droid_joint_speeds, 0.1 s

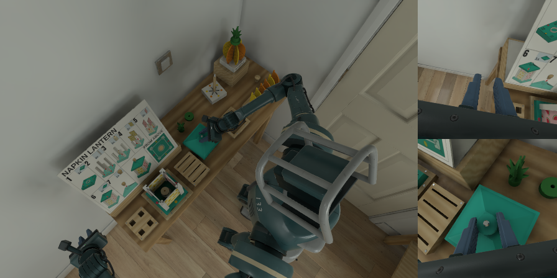R joints 47 64 -74 121 -141 47 38, 453 -199 80, 54 30 -79, 49 -87 0, 31. L joints 69 66 -62 87 -102 57 4, 611 392 257, 65 -17 -74, -27 -96 -1, 22. Torso joints 435. Base. Camera 205 239 1247, 17 -35 -92, -90 -44 1

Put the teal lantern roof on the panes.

[0.30, 0.11, 0.25, 0.54, 0.37, 0.57, 0.10, 1.00, 0.00, 0.00, 0.00, 0.00, 0.00, 0.00, 0.00, 0.80, 0.000, 0.000, 0.000, 0.00]
